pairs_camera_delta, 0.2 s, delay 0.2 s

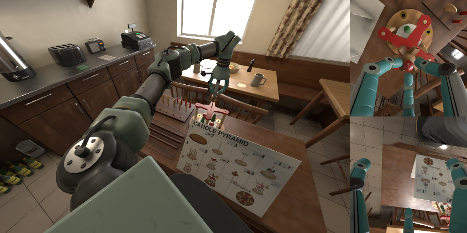R 417 183 206, 0 71 70, -67 -52 53, 142, tips 0 -82 147, 71 41 147, -71 41 147. L 228 -136 655, 2 72 69, -61 -54 58, 27, tips 0 21 146, 19 -11 146, -19 -11 146. Base. Head 48 44. Camera 667, 0 -71 -70

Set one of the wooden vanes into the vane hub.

R: position x=+0 y=+0 z=+0 | L: position x=-1 y=-31 z=-32 rotation rx=+0.0 ry=+0.0 rz=+0.1 grip=-16 thumb thumb_x=+0 thumb_y=-5 thumb_z=-1 index index_x=-6 index_y=+4 index_z=-2 middle middle_x=+6 middle_y=+4 middle_z=-2 | base forward=+0 left=+0 turn_left=+0.0
